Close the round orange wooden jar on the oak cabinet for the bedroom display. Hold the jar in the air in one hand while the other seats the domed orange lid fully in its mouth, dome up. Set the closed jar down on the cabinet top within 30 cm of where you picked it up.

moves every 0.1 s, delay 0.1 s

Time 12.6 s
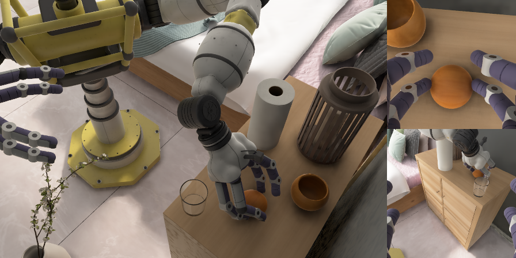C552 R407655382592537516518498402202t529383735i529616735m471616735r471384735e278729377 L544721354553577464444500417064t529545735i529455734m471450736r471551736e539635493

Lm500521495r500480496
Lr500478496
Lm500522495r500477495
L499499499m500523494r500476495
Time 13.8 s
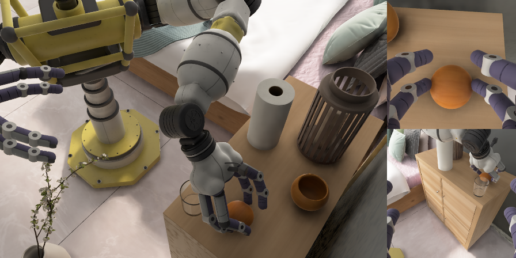C552 R407655382591537516518498402202t529383735i529616735m471616735r471384735e278729377 L530718341551577463441500419064t529545735i529455734m471450735r471551735e529636483

L482507482m500531491r500467491
L489511489499502500500m500532491r500466491
L494511495m500533491r500465490
L498509498t500507500i500493500m500527492r500471491
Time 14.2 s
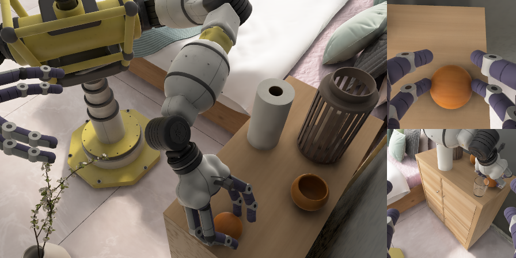C552 R407655382591537516518498402202t529383735i529616735m471616735r471384735e278729377 L523721334551577462439501421064t529545735i529455734m471450735r471550735e522638475

L500505500499501500500t500519500i500481500m500514494r500484494
Lt500520500i500480500m500509495r500490495
Li500485500m500507496r500493496
Lm500504498r500496498
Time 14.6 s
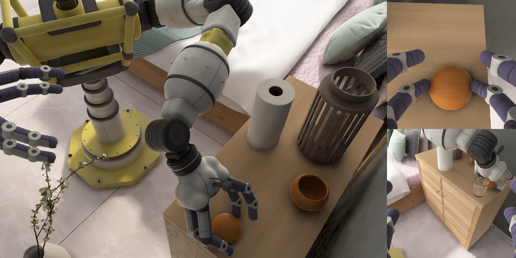C552 R407655382592537516518498402202t529383735i529616735m471616735r471384735e278730377 L523723334551577461438500421100t529563735i529438735m471448733r471550733e522639475

Lm500502499r500499499
Lm500499500r500502500
Lm500497500r500504501
Lm500495501r500506501
Lm500492502r500509502
